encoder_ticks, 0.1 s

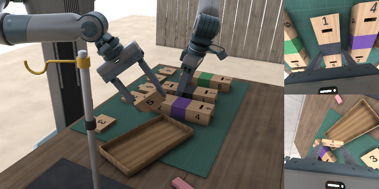R joints 80 6 -82 72 -104 56 -94, 743 180 922, 28 53 -80, -25 -76 -59, 74. L joints 102 51 -124 89 115 -69 73, 592 363 845, -19 -18 -97, 71 -71 0, 70. Torso joints 673. Camera 1365 -67 1278, -84 30 -45, 34 94 0
2962,2114,1110,2866,868,2688,978,74,3212,2623,633,3059,3351,1259,2880,70,673

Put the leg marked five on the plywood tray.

2942,2119,1132,2838,873,2670,1063,64,3214,2624,633,3061,3349,1259,2883,60,673
